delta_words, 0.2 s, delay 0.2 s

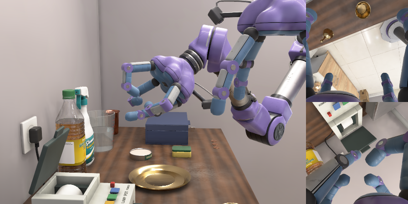R -51 161 734, -74 60 -31, -55 -80 -24, 15, tips 0 0 179, 34 0 132, 0 35 132, -35 0 132. L 206 94 529, 0 100 0, -32 0 95, 195, tips 0 110 179, 110 0 179, 0 -110 179, -110 0 179. Camera 410, 0 18 98, 100 0 0

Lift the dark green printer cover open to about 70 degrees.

done
